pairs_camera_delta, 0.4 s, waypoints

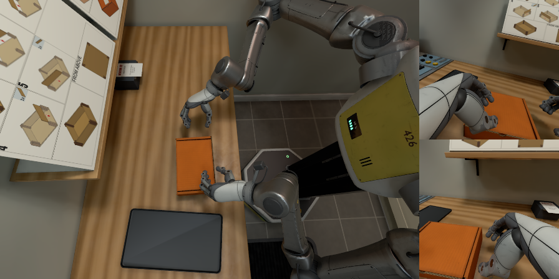R -47 -60 755, 1 79 62, -100 -6 8, 57, tips 13 14 134, 25 87 136, 7 88 135, -11 89 131. L 10 112 651, -30 -35 88, 89 -44 13, 30, tips 15 -28 134, 25 -73 135, 6 -74 135, -11 -75 131. Base. Camera 814, 3 -34 -94

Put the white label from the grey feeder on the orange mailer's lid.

R: position x=-127 y=-66 z=-48 rotation rx=-1.6 ry=-22.9 rz=+12.6 grip=+1 thumb thumb_x=+0 thumb_y=+0 thumb_z=+0 index index_x=+0 index_y=+0 index_z=+0 middle middle_x=+0 middle_y=+0 middle_z=+0 ring ring_x=+0 ring_y=+0 ring_z=+0 | L: position x=+0 y=+0 z=+0 grip=+1 thumb thumb_x=+0 thumb_y=+1 thumb_z=+0 index index_x=+0 index_y=-1 index_z=+0 middle middle_x=+0 middle_y=+1 middle_z=+0 ring ring_x=+0 ring_y=+0 ring_z=+0 | base forward=+0 left=+0 turn_left=+0.0
